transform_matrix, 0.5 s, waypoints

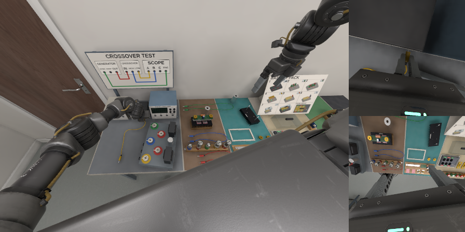R 347 -529 1285, 0 0 -100, 0 -100 0, 110. L 641 19 906, 33 -11 -94, -30 -95 0, 10. Base. Camera 117 -24 1620, 54 -20 -82, -34 -94 0
right matrix: 1.000 0.000 0.001 0.347 0.000 -1.000 0.000 -0.529 0.001 0.000 -1.000 1.285; gripper: 0.110
left matrix: 0.893 -0.302 0.334 0.641 -0.281 -0.953 -0.109 0.019 0.351 0.004 -0.936 0.906; gripper: 0.010
base: 0.000 0.000 0.000

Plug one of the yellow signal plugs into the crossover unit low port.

right matrix: 1.000 0.000 0.003 0.343 0.000 -1.000 -0.001 -0.528 0.003 0.001 -1.000 1.286
left matrix: 0.880 -0.295 0.371 0.659 -0.271 -0.955 -0.119 0.012 0.390 0.004 -0.921 0.906; gripper: 0.000
base: 0.000 0.000 0.001
